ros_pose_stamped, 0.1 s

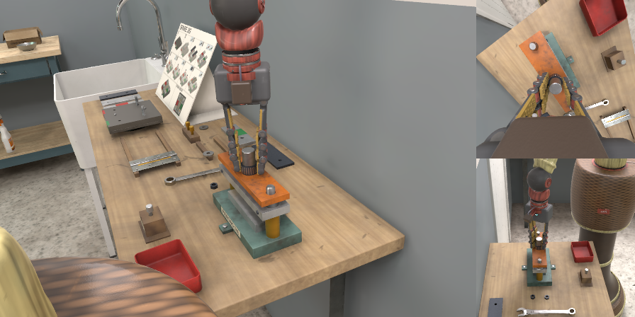R 564 -253 140, 1 0 -100, 24 97 1, 30. Camera -88 -155 483, 88 -11 -46, -16 -98 -8
pose: {position: {x: 0.5640, y: -0.2533, z: 0.1401}, orientation: {x: 0.123, y: 0.992, z: 0.003, w: 0.003}}
gripper: {position: 0.0302}

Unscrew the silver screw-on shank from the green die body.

pose: {position: {x: 0.5631, y: -0.2536, z: 0.1402}, orientation: {x: -0.078, y: 0.997, z: 0.000, w: 0.003}}
gripper: {position: 0.0003}
